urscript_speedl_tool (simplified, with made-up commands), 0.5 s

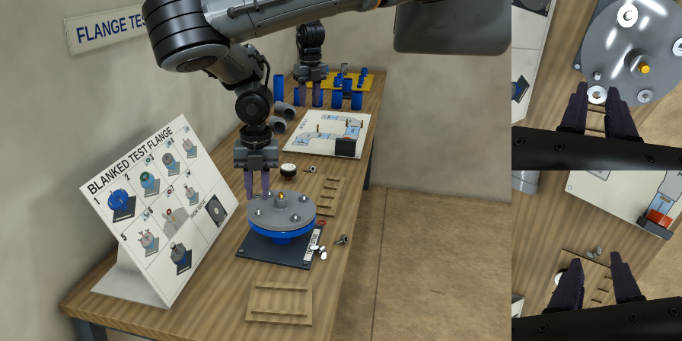R 161 423 1308, 0 100 0, 96 0 29, 35. L -9 474 816, 0 100 0, 100 0 -6, 25. Base. Camera 636, -1 45 89, 100 3 0

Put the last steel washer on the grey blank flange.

right: speedl(in_tool([0.000, 0.000, 0.000, 0.00, 0.00, 0.00]), a=5)
right: rq_move(160)
left: speedl(in_tool([0.001, -0.001, 0.003, 0.00, 0.00, 0.00]), a=5)
left: rq_move(255)
set_base([0.000, 0.000, 0.000])
